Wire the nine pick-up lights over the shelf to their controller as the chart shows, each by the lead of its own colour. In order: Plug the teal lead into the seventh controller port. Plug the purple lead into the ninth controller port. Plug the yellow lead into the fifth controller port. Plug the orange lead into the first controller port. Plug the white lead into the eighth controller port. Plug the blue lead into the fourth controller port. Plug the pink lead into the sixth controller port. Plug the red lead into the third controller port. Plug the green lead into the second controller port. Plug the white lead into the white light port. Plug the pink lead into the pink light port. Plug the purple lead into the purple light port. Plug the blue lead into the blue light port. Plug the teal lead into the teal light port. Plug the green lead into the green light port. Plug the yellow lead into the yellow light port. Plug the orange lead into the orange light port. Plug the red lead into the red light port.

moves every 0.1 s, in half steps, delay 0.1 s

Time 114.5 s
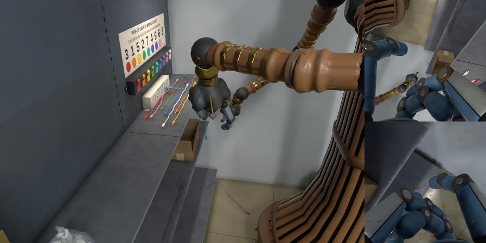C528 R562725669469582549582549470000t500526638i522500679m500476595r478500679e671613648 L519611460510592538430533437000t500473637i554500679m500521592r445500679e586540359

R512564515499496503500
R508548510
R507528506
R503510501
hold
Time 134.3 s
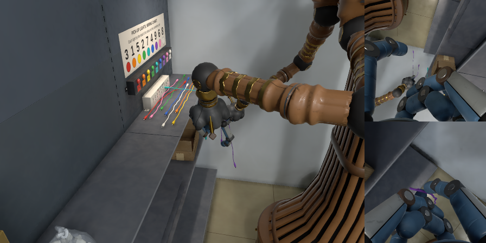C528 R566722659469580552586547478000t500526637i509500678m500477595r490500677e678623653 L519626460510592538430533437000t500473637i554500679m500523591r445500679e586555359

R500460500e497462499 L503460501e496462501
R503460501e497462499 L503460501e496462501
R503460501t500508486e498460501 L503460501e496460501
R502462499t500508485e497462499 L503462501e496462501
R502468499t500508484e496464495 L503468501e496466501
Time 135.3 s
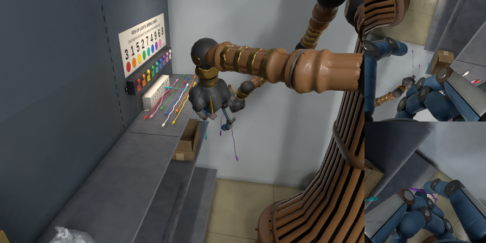C528 R566707659469580552586547478000t500527638i509500678m500476595r490500677e678608652 L519612460510592538430533437000t500473637i554500679m500522591r445500679e586540359

Rt500508485
Rt500508484
hold
Rt500507487
hold
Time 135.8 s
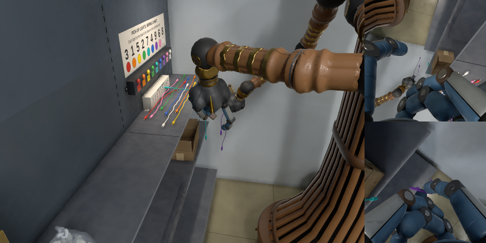C528 R566707659469580552586547478000t500526637i509500678m500477595r490500677e678608653 L519612460510592538430533437000t500473637i554500679m500523591r445500679e586540359

R501496497
R501490496498500501500t500508486
R499482492494502502500t500508485
R497474491492502501500t500508484
R494466485490502502500
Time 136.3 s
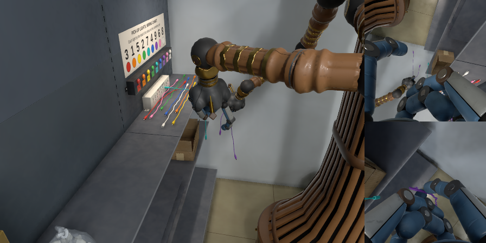C528 R566705658469581550585547477000t500527638i509500678m500476595r490500677e678607653 L519612460510592538430533437000t500473637i554500679m500523591r445500679e586540359

R495460481487502500500t500507487e502494506
R494454477487502500500e504496505
R492446473485504501500e501494508
R491440469482506502500t500508486e501492508
R488432466479506501500t500508485e498492507
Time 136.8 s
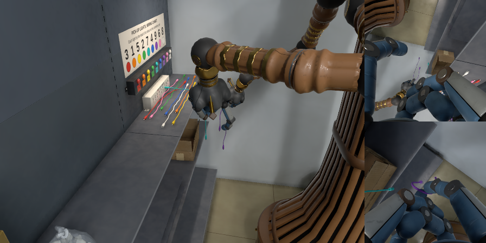C528 R563693651469586541584545470000t500527638i509500678m500476595r490500677e680605655 L519612460510592538430533437000t500473637i554500679m500523591r445500679e586540359

R486424461477504500500t500508484e496494506
R486418456475504501500e493496505
R486414456474506503500t500507487e491500503
R485412454473508501500e485502501
R485412454473508501500e480504499
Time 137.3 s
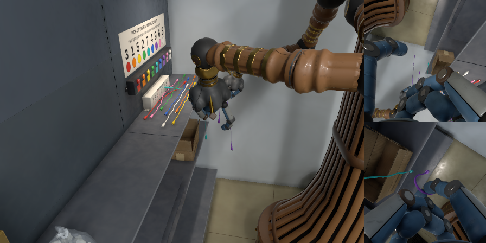C528 R559670638469593520581537454000t500527638i510500678m500476595r490500677e679604657 L519612460510592538430533437000t500473637i554500679m500523591r445500679e586540359

R483414453473506501500t500508486e476506498
R483416453473506501500t500508485e471510496
R484416450473506501500t500508484
R483416449474506503500
R483418447474506503500t500507487
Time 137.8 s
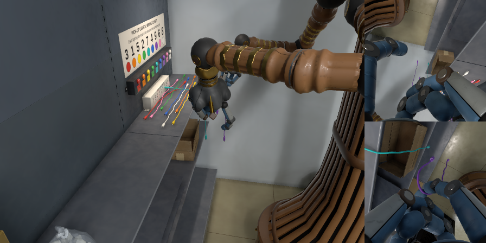C528 R554648625468595501577527443000t500527637i510500678m500477595r490500677e674605656 L519612460510592538430533437000t500473637i554500679m500523591r445500679e586540359

R483420447475506501500
R482422445475504503500
R481426441475504503500t500508486e447510490
R480426439477506502500t500508485
R481428437479506501500t500508484
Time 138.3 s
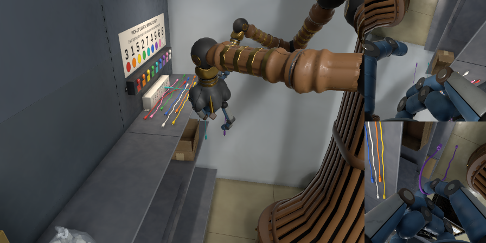C528 R548626609465591480574514434000t500527638i510500678m500476595r490500677e661607655 L519612460510592538430533437000t500473637i554500679m500523591r445500679e586540359

R480430435479504501500
R480432433477504502500t500507487
R479434431480504503500
R476436430480504503500
R476438428480504503500t500508486
